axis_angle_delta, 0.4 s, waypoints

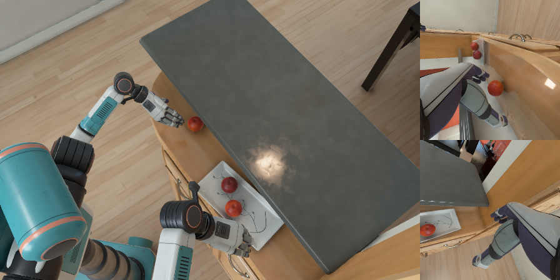R 473 68 354, 0 0 -100, 100 0 0, 93, tips 15 -10 122, 21 103 119, 4 105 123, -13 105 119, -28 101 98. L 196 553 81, 56 43 -71, -57 82 5, 93, tips 15 10 122, 21 -103 119, 4 -105 123, -13 -106 119, -28 -102 98. Camera 468 -145 1374, -8 42 -90, 99 16 -1

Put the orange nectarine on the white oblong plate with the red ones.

right position: 0.0 0.0 0.0
left position: 4.6 -3.1 0.3; rotation: -0.22 0.35 -0.91 3.5
